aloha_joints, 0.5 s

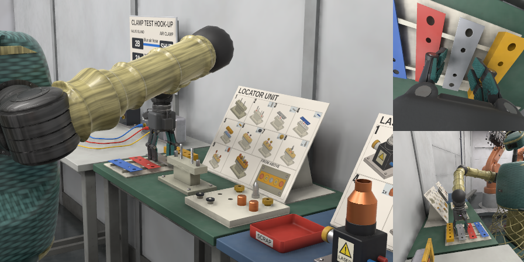R joints 105 -4 65 75 112 70 -9, 748 265 35, -1 0 -100, 99 -17 -1, 58. Torso joints 575. Camera -411 -1201 520, 65 73 -21, 74 -67 0
[1.827, -0.062, 1.133, 1.314, 1.963, 1.219, -0.152, 0.52, 0.575]

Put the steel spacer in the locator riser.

[1.826, -0.062, 1.133, 1.312, 1.963, 1.219, -0.153, 0.32, 0.575]
